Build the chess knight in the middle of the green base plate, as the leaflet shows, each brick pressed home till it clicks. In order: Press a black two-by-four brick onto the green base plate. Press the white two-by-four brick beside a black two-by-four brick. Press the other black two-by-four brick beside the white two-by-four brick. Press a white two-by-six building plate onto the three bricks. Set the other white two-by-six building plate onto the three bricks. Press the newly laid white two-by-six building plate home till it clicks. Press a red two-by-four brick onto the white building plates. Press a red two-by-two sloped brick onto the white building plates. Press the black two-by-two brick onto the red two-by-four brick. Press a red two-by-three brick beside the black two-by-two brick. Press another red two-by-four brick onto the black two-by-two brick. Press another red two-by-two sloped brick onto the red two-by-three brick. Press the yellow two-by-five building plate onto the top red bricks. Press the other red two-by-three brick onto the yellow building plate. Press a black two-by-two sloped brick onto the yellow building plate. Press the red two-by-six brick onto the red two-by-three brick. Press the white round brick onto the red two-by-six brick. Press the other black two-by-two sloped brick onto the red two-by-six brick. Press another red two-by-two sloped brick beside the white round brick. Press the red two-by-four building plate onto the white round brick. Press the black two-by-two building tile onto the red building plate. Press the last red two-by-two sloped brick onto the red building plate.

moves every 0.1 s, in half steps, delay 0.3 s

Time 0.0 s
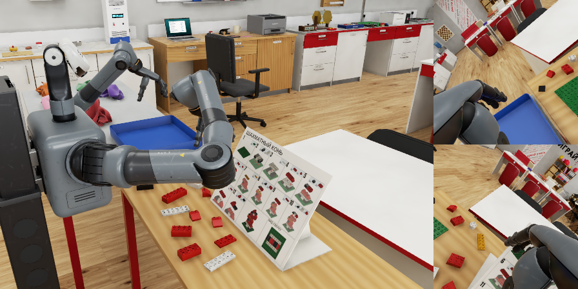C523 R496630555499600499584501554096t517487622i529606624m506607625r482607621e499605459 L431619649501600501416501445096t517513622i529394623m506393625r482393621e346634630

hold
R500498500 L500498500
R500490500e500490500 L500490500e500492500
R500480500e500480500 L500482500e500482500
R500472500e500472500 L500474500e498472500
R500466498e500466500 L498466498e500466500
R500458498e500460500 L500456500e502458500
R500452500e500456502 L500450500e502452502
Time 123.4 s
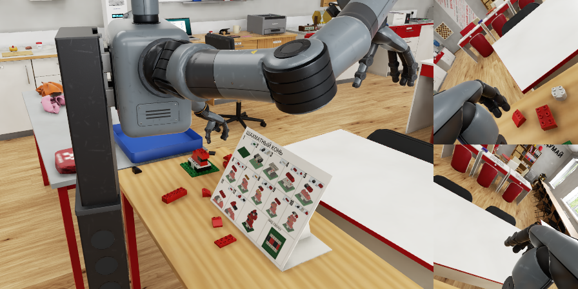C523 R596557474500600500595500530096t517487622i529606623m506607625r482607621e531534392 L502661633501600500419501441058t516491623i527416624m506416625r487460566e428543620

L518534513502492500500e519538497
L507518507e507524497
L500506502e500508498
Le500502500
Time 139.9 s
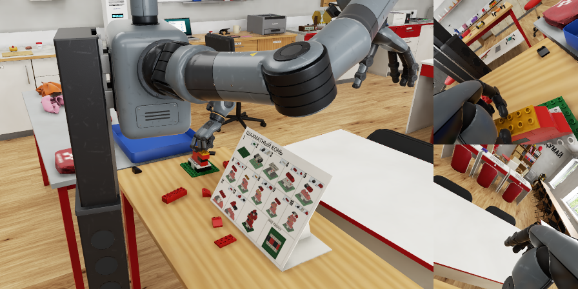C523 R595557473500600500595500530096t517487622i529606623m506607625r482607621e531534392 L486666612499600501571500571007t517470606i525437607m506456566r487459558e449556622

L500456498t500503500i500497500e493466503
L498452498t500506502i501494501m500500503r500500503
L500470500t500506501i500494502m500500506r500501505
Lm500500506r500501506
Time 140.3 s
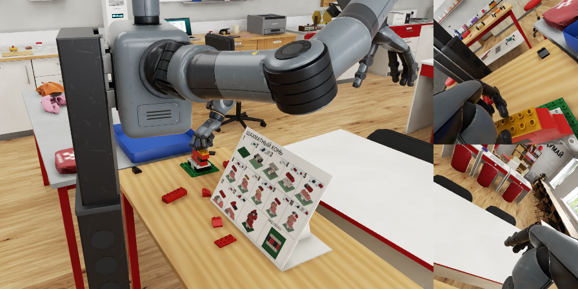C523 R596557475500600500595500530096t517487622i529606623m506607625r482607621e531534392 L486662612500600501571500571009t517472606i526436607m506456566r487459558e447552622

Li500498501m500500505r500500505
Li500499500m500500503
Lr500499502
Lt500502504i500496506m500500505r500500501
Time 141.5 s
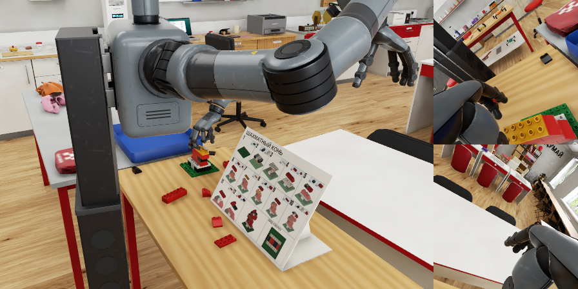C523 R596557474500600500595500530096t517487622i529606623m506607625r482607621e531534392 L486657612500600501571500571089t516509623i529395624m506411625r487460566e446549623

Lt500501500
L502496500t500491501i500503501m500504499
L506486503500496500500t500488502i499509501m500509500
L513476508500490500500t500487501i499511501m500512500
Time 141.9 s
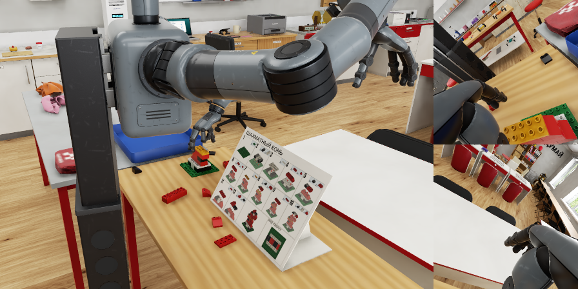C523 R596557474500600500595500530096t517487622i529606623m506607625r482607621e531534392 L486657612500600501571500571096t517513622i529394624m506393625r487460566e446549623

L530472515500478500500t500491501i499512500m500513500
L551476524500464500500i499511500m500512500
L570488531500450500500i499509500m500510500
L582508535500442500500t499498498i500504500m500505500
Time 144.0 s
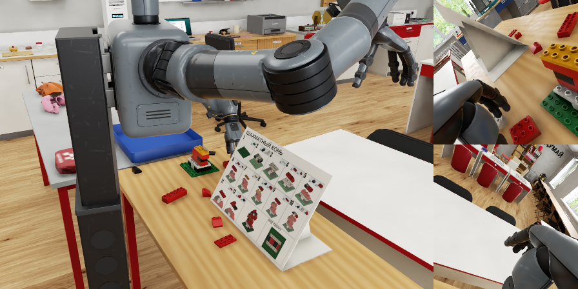C523 R596557474500600500595500530096t517487622i529606623m506607625r482607621e531534392 L516675625500600500469500595057t517490624i527417625m506416625r487460567e455572617

L492532499t500496500i500505500m500505500
L496522499t500496500i499505500m500505500
L500510500t500496500i499506500m500505500
L500502500t500496500i499506500m500505500
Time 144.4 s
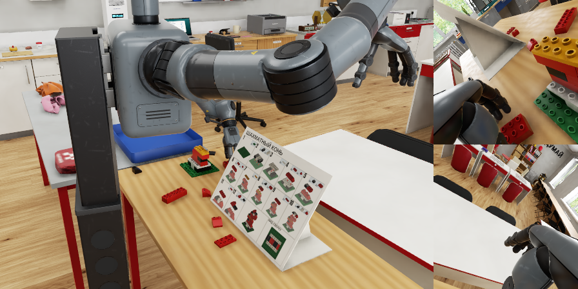C523 R596557474500600500595500530096t517487622i529606623m506607625r482607621e531534392 L514680624500600500468500595047t517485624i526421625m506422625r487460567e455575616

Lt500496500i499506500m500506500
Lt500496500i499506500m500506500
Lt500496500i499506500m500506500
Lt500500499m500503500
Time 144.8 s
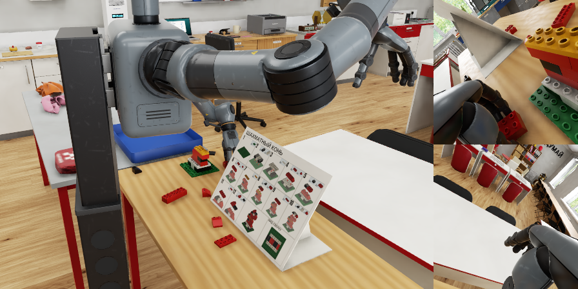C523 R596557474500600500595500530096t517487622i529606623m506607625r482607621e531534392 L514684624500600500468500595034t517480624i526430625m506430625r487460567e456578615

Lt501488498i500506498m500505498r500500499
L500498500t502476493i499510496m500509495r500500497
L500486500t503467490i499514495m500513494
L500472500500502500500m500513494r500500497
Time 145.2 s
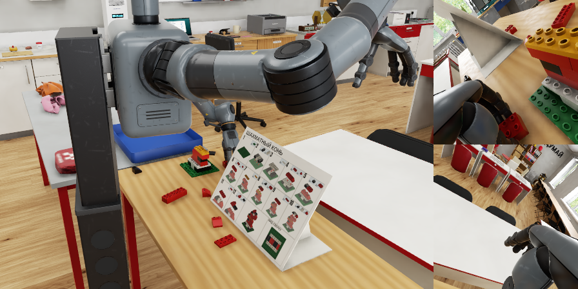C523 R596557474500600500595500530096t517487622i529606623m506607625r482607621e531534392 L514683624500600500468500595029t517480624i525434625m506434625r487460567e456578615

L498458500500514500500i499516495m500515494r500500497
L496446499500528500500r500500497
L490436498500544500500r500500497
L484428498498558500500
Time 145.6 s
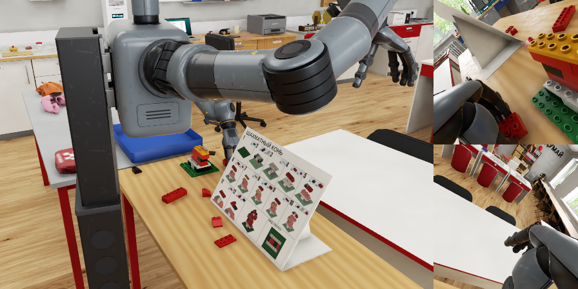C523 R596557474500600500595500530096t517487622i529606623m506607625r482607621e531534392 L514681624500600500468500595026t516476623i525434625m506434624r487460564e455575616

L474422496498566500500t504469489r500499497
L464420494500570502500
L451422492500570502500
L439430490498570502500r500499498
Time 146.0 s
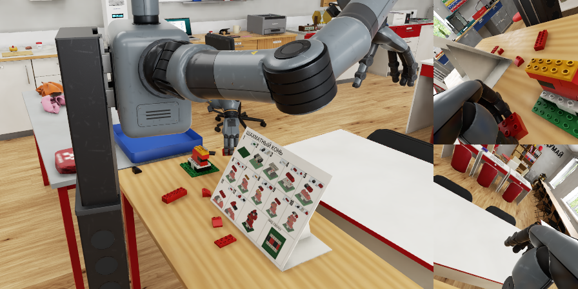C523 R596557474500600500595500530096t517487622i529606623m506607625r482607621e531534392 L511665624501600500505500600026t516477623i525435624m506435624r487460560e454562620

L427446486498568502500
L422466484500564502500
L424494484500558502500
Re500502500 L433520485498552502500e488482500
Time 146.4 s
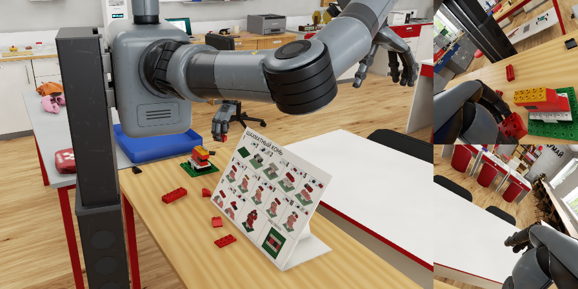C523 R596557474500600500595500530096t517487622i529606623m506607625r482607621e531534392 L499650622501600500554499584025t516476623i525434625m506434624r487458557e449549623

L455534491498538502500
L476536496500526502500
L488530496500514502500
L496522497
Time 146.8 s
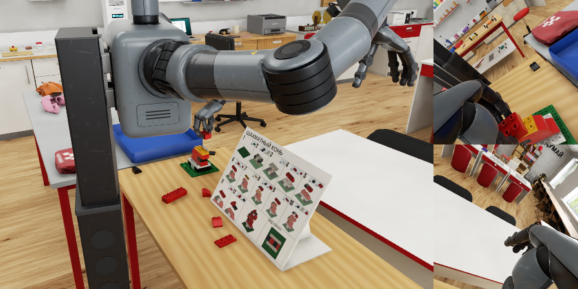C523 R595557474500600500595500530096t517487622i529606623m506607625r482607621e531534392 L485649619501600500581499559025t516476623i525434625m506434624r487458556e445544623

hold
hold
L500500500
hold
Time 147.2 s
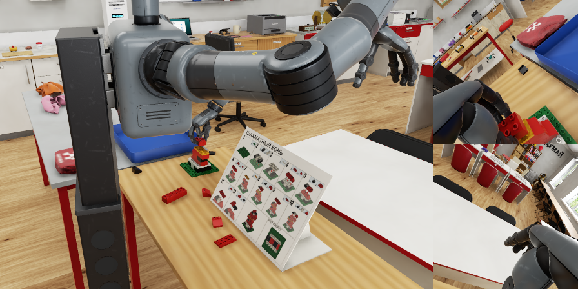C523 R596557474500600500595500530096t517487622i529606623m506607625r482607621e531534392 L482655618500600500587500549025t516476623i525434625m506434624r487458556e447547623

hold
L498506498502502500500
L494510497504502501500t505470490r500499500
L496512497504502501500
L498510498
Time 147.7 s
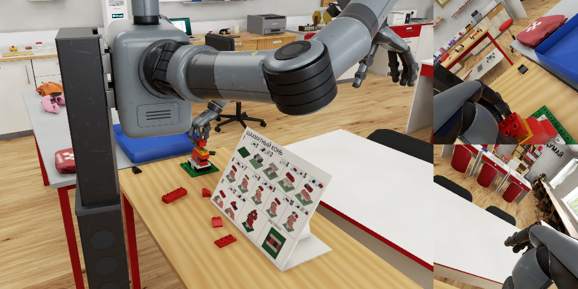C523 R596557474500600500595500530096t517487622i529606623m506607625r482607621e531534392 L482656618500600500587500549025t516476623i525434625m506434624r487458556e447547623

L500510500
L500510502
L500512500
L500516500
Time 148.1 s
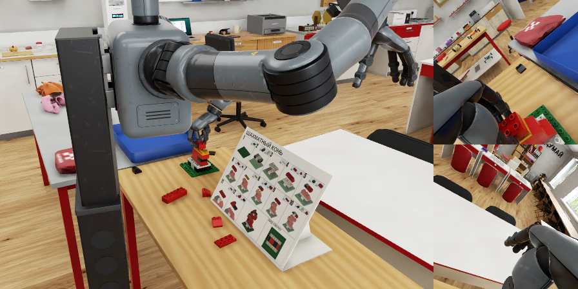C523 R596557474500600500595500530096t517487622i529606623m506607625r482607621e531534392 L482659618499600502588499547025t517476623i525434625m506435624r486457556e448549623

L502520500
L502522502
hold
hold
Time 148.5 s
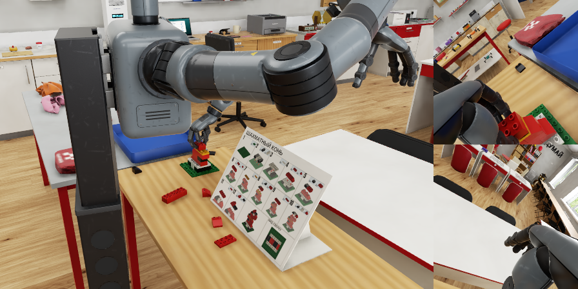C523 R595557474500600500595500530096t517487622i529606623m506607625r482607621e531534392 L482660618499600503588499547025t517476623i525434625m506435624r486457556e449550622

L500508500t502477493i499512496m500511496
L498502500t501492499i500504499m500504499
L500502500t500501500i500499500m500499500
L500500500i500499500
L500488500t500501500i500498500m500498500
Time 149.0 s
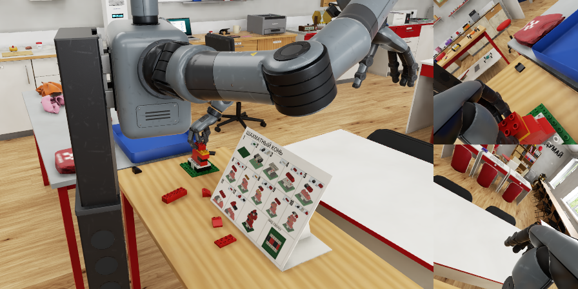C523 R595557474500600500595500530096t517487622i529606623m506607625r482607621e531534392 L482660618500600502588499547026t517477623i525434624m506435624r486457556e448550623

L500476500t500501500i500498500m500498500
L504464499t500504500i501494500m500494500r500501502
L511460494500498500500t500509500i501489500m500489500r500501505
L529468480500486500500t500512500i501486500m500486500r500503506
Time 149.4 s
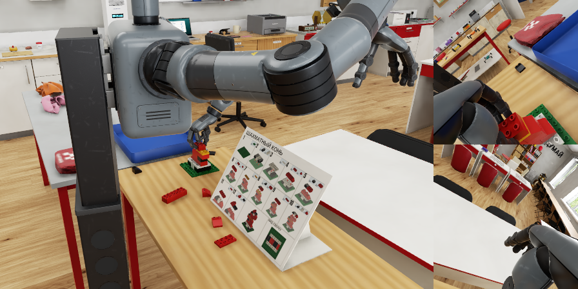C523 R596557474500600500595500530096t517487622i529606623m506607625r482607621e531534392 L482658618500600502588499547031t517479624i525432625m506432625r486457556e447548623

L550480465498472500500t500508500r500502506
L572490453498460500500m500494500r500501505
L589496447500452500500
L604504446500444500500r500500502
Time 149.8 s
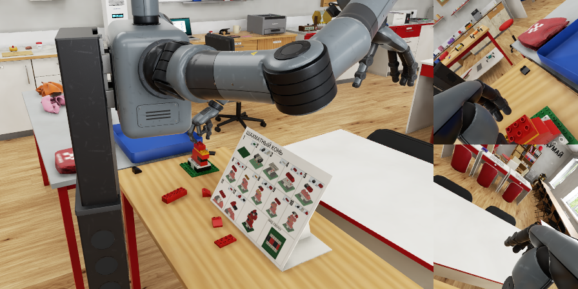C523 R595557474500600500595500530096t517487622i529606623m506607625r482607621e531534392 L485652616500600502586499551049t517487624i526421625m506422625r487459561e447546623

L612514447500440498500
L614524447498438498500r500500501
L613532449498438498500
L611540451500436498500e550546480
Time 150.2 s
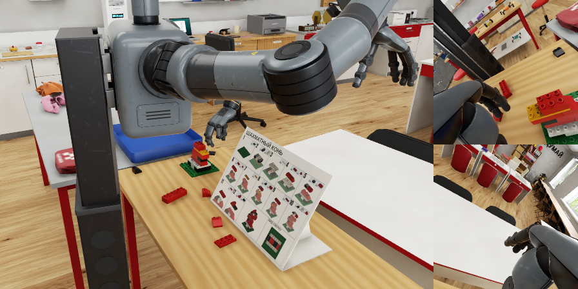C523 R596557474500600500595500530096t517487622i529606623m506607625r482607621e531534392 L506651603499600502559499581058t517491624i527416625m506416625r487460566e457555622

L607544448500436498500
L604548444501436496500
L599548437501436496500
L590546433500438498500
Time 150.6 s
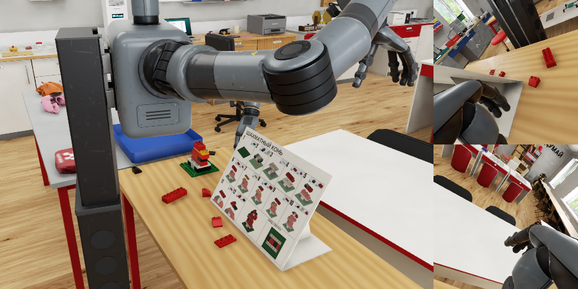C523 R596557474500600500595500530096t517487622i529606623m506607625r482607621e531534392 L530658592498600501516500599058t517491624i527416625m506416625r487460567e468565617

L582544430500440498500
L567538436503448496500
L551530445503458496500
L535526461500472498500
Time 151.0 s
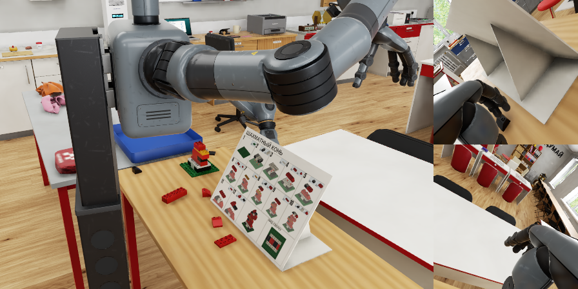C523 R596557474500600500595500530096t517487622i529606623m506607625r482607621e531534392 L549667581499600500475500597058t517491624i527416625m506416625r487460567e475573612

L520522477500484498500
L508514489500492498500
hold
hold
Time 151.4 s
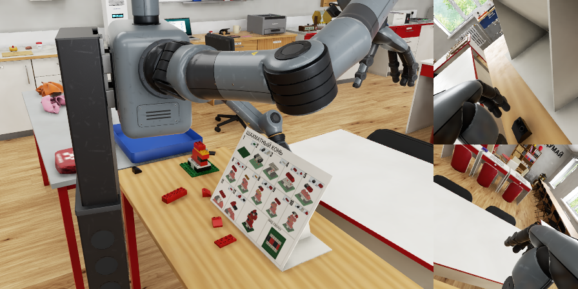C523 R596557474500600500595500530096t517487622i529606623m506607625r482607621e531534392 L562675568499600500445500583058t517491624i527416625m506416625r487460567e481580605

hold
L496508497t500495500i500505500m500505500
L490518496500498500500
L488528496t500495500i500505500m500505500
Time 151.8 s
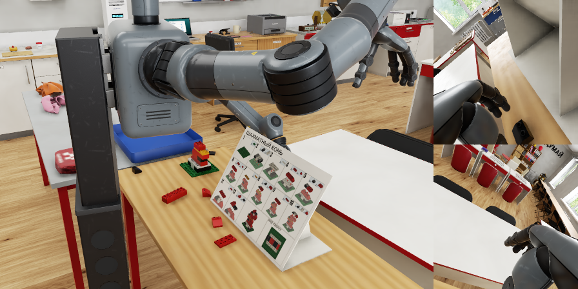C523 R596557474500600500595500530096t517487622i529606623m506607625r482607621e531534392 L562676567500600500443500582058t517491624i527416625m506416625r487460567e481580605

L492534497t500496500i500505500m500505500
L496530497t500496500i500505500m500505500
L498520500t500496500i500505500m500505500
L500510500t500496500i500505500m500505500
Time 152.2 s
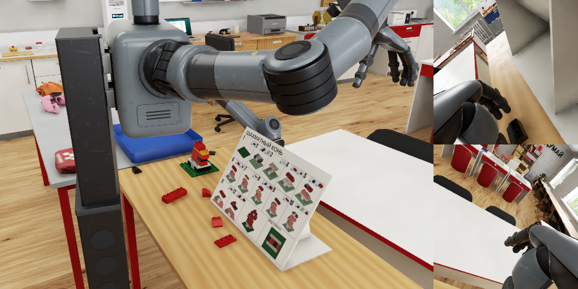C523 R596557474500600500595500530096t517487622i529606623m506607625r482607621e531534392 L561680567500600500442500582048t517486624i526422625m506421625r487460567e480584603

Lt500496500i500505500m500505500
Lt500496500i500505500m500505500
Lt500496500i500505500m500505500
Lt500496500i500505500m500505500
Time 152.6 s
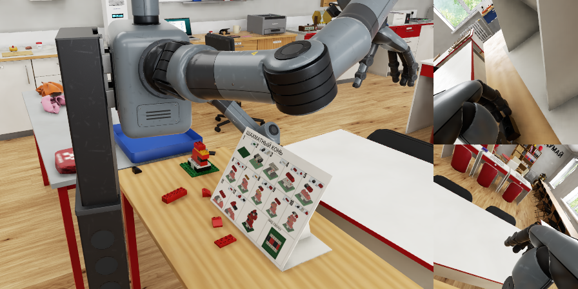C523 R596557474500600500595500530096t517487622i529606623m506607625r482607621e531534392 L560684566500600500442500582037t517481624i526428625m506428625r487460567e480586602

Lt500499500i499505500m500505500
Lt500494499i500503499m500502499
L500498500t502481496i499507498m500507497r500500498
L500488500t503470491i499512496m500511495r500500497
